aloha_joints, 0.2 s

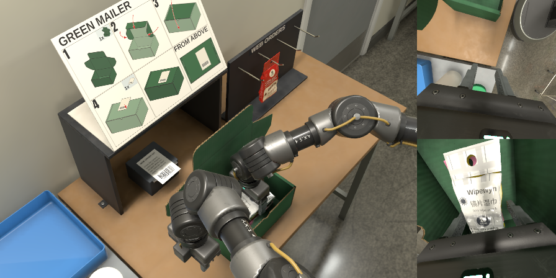R joints 101 -14 -128 51 -70 33 -98, 607 -23 48, -3 -10 -99, 96 -27 0, 87. L joints 124 25 -127 79 -73 37 -142, 597 279 220, -2 -6 -100, -98 22 0, 40. Torso joints 634. Base. Camera 337 665 1190, 33 -55 -76, -86 -51 0
[2.167, 0.431, -2.217, 1.381, -1.270, 0.649, -2.485, 0.37, 1.768, -0.252, -2.240, 0.895, -1.220, 0.577, -1.711, 0.79, 0.634, 0.000, 0.000, 0.000]

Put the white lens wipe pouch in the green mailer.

[2.168, 0.432, -2.216, 1.384, -1.270, 0.648, -2.483, 0.37, 1.793, -0.251, -2.231, 0.906, -1.234, 0.590, -1.712, 0.79, 0.635, 0.000, 0.000, 0.000]
